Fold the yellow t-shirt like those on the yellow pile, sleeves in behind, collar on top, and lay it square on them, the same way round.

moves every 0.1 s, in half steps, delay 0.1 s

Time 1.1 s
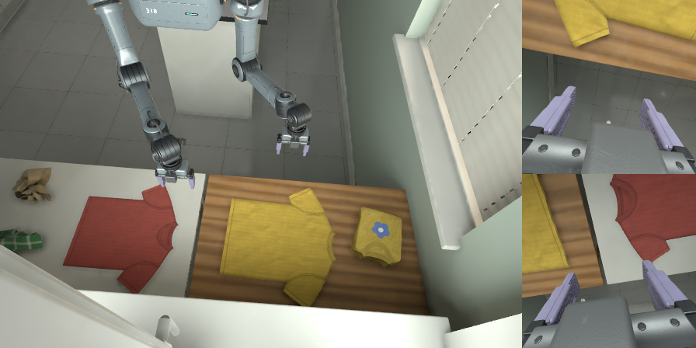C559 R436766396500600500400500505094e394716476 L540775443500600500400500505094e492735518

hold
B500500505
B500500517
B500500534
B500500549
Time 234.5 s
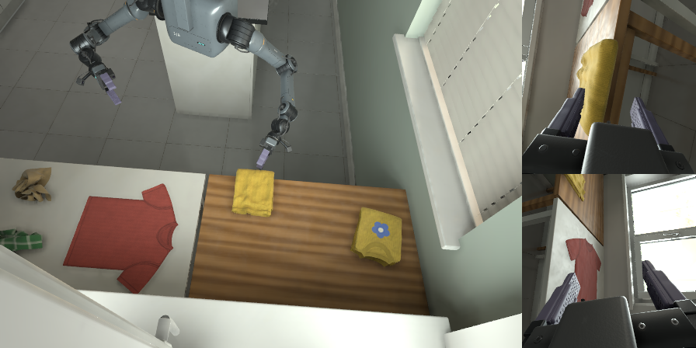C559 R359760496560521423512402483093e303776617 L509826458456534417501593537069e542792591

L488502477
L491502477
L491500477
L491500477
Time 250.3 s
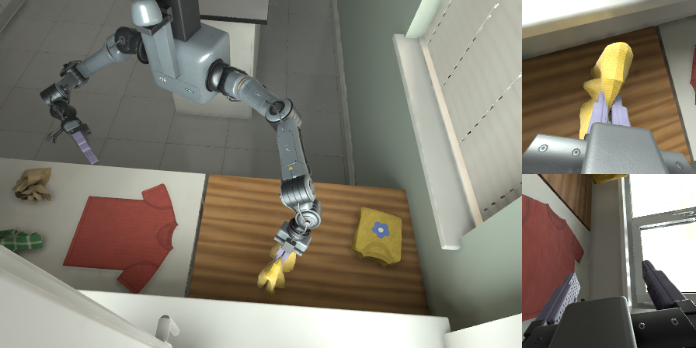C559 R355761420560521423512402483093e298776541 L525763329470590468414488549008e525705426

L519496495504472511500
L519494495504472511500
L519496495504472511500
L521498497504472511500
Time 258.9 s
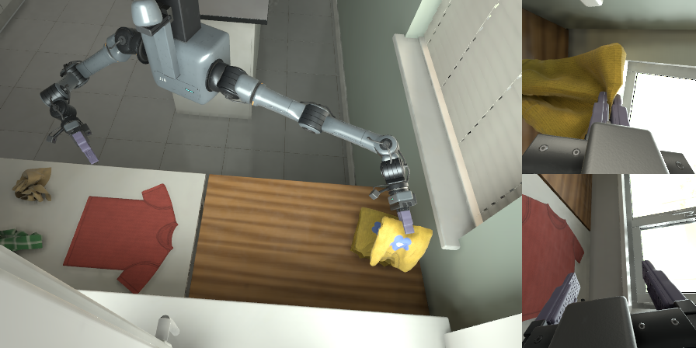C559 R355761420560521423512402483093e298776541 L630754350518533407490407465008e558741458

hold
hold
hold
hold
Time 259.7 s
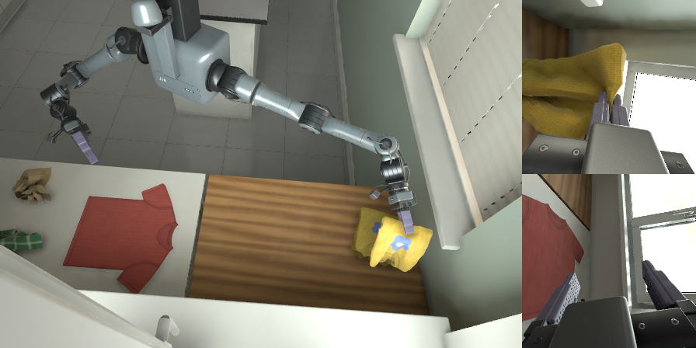C559 R355761420560521423512402483093e298776541 L630754350518533407490407465008e558741458

hold
hold
hold
hold
hold
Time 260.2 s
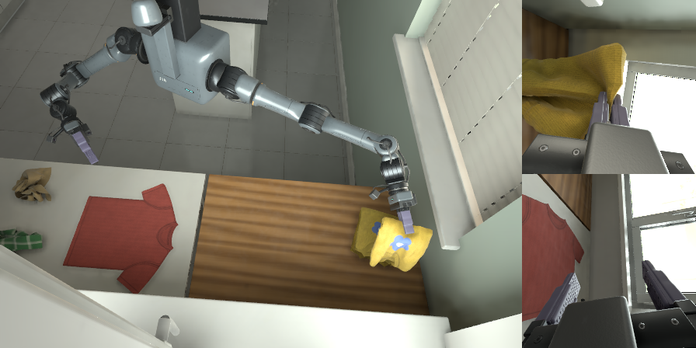C559 R355761420560521423512402483093e298776541 L630754350518533407490407465008e558741458

hold
L498498496500498500500
L496498492
L496498489500496497500
L496498486500494497500
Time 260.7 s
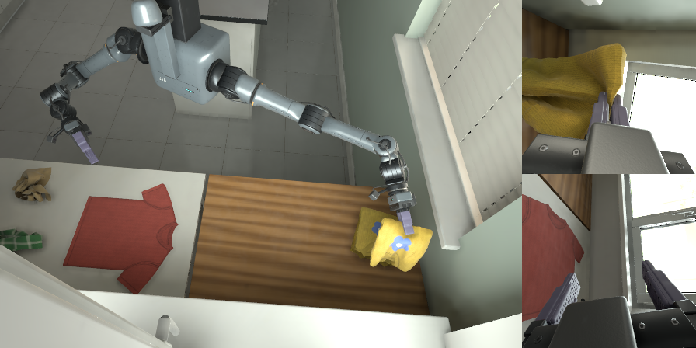C559 R355761420560521423512402483093e298776541 L630754349519533408491407465008e558742458

L493500486501494498500
L491498485501496498500
L493498484500496497500
L493498484500494497500
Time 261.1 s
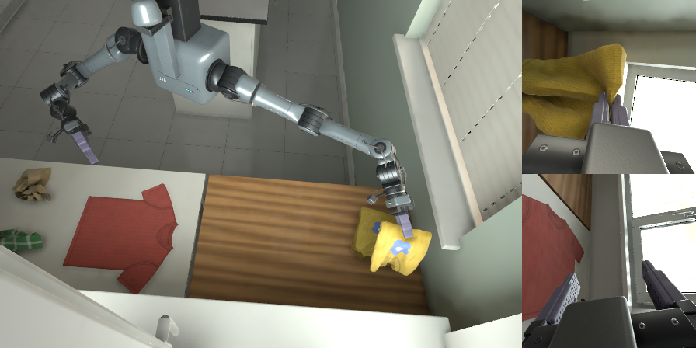C559 R355761420560521423512402483093e298776541 L628754346523533409490407464008e558745459

L491500485501494498500
L493500486501494498500
L495498488500496497500
L496498492500498497500
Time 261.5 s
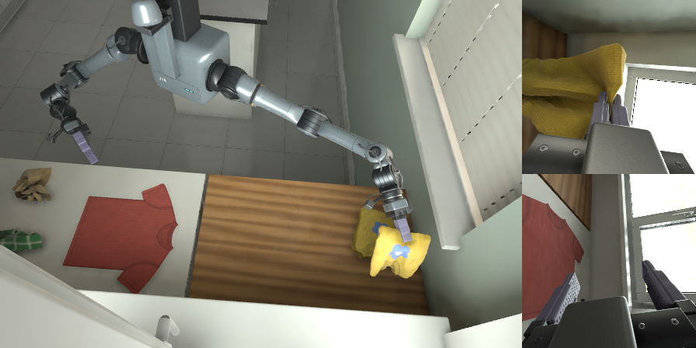C559 R355761420560521423512402483093e298776541 L627754343528534410490408463008e557747458

L498500496
hold
hold
hold
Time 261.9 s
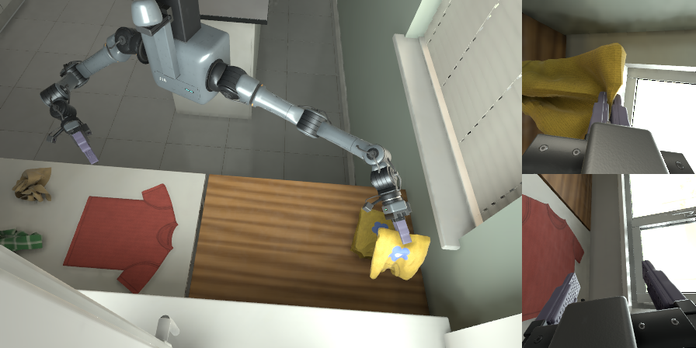C559 R355761420560521423512402483093e298776541 L626754342529533410489408462008e557748458

hold
R500504500 L500502500
R500516500e500514500 L500514500e503508503
R500530500e500530500 L500530500e503524503
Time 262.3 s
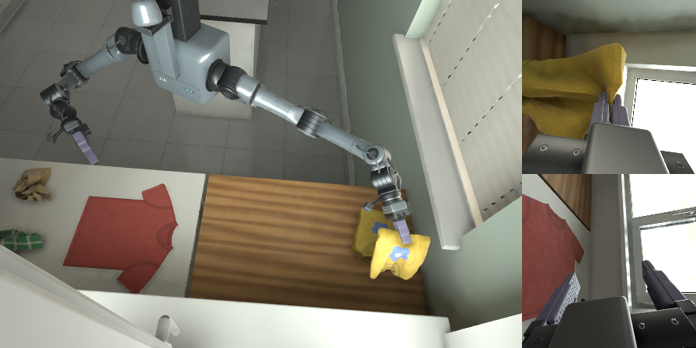C559 R355761420560521423512402483093e298776541 L626754342529533410489408462008e557748458

R500544500e502542501 L500544500e502540501
R500548500e502544504 L500550500e500544500
R500544500e500540503 L500546500e500542500
R500538500e500538500 L500536500e500538500
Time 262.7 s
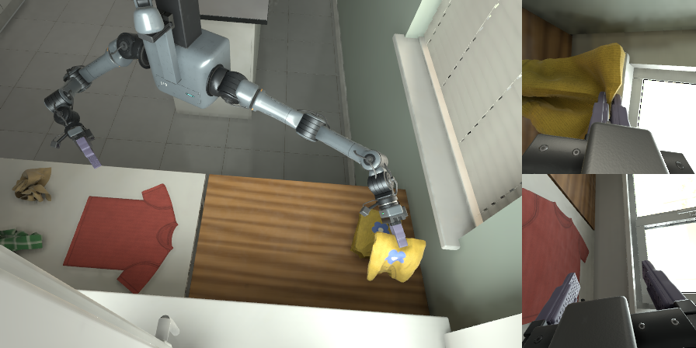C559 R355770420560521423512402483093e299784541 L626763342529533410489408462008e557755459

R500538500e500538500 L500536500e500538500
R500536500e500538500 L500536500e500538500
R500538500e498538499 L500538500e500538500
R500538500e498540499 L500536500e500538500
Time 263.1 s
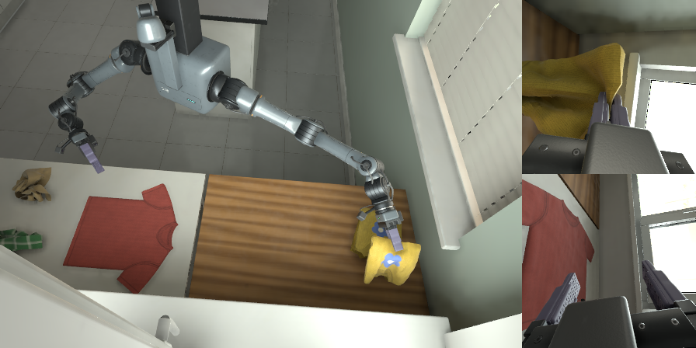C559 R355778420560521423512402483093e299793541 L626772342529533410489408462008e557764459

R500532500e498538496 L500530500e500536497
R500516500e497524495 L500516500e500524497
hold
hold
